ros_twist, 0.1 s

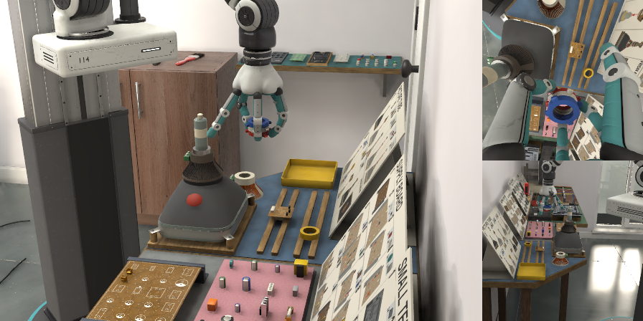R 588 168 254, -1 0 -100, 100 -1 -1, 46, tips 0 -31 145, 90 -29 145, 18 25 146, -19 26 146, -100 -32 140. Base. Camera 1675 -618 710, -77 52 -37, 57 82 -2

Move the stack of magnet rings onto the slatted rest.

twist: {linear: {x: 0.147, y: 0.113, z: -0.147}, angular: {x: -0.01, y: 0.00, z: 0.35}}
gripper: {position: 0.031}
thumb: {thumb_x: 0.000, thumb_y: 0.000, thumb_z: 0.000}
index: {index_x: 0.000, index_y: 0.000, index_z: 0.000}
middle: {middle_x: 0.000, middle_y: 0.000, middle_z: 0.000}
ring: {ring_x: 0.000, ring_y: 0.000, ring_z: 0.000}
little: {little_x: 0.000, little_y: 0.000, little_z: 0.000}
cmd_vel: {linear: {x: 0.000, y: 0.000}, angular: {z: 0.00}}
